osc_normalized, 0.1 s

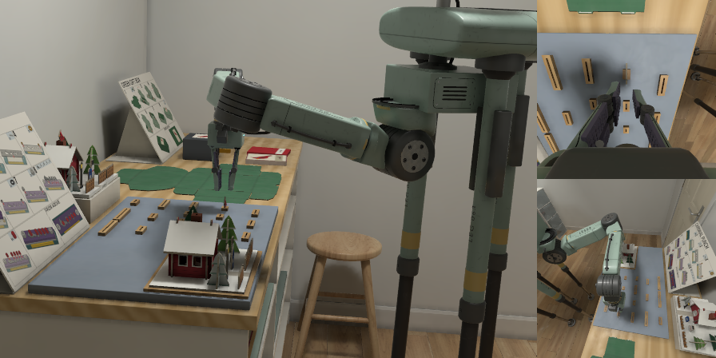R 514 -350 94, 0 0 -100, -93 37 0, 20. Base. Camera 958 1400 516, -30 -93 -22, -96 29 5

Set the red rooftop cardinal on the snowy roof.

[-0.015, -0.032, -0.080, 0.006, 0.000, 0.001, 0.67, 0.000, 0.000, 0.000]
